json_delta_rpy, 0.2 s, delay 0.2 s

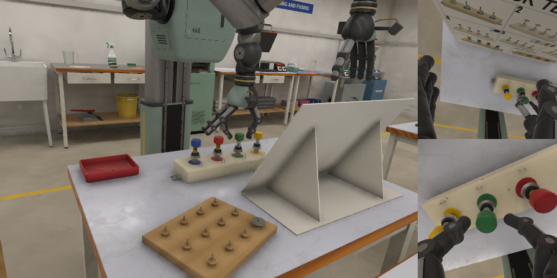R 410 -81 111, 0 1 -100, -46 -89 -1, 43, tips 0 -31 145, 23 104 128, 0 29 146, -23 104 128. L 620 94 312, 0 0 -100, 0 -100 0, 126, tips 0 76 145, 23 -74 147, 0 -74 147, -23 -74 147. Base. Camera 982 -713 357, -71 63 -30, 65 76 7

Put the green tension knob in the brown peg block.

{"right": {"position": {"x": 0.0, "y": -0.3, "z": -0.4}, "rotation": {"roll": -0.1, "pitch": 0.2, "yaw": -23.3}}}
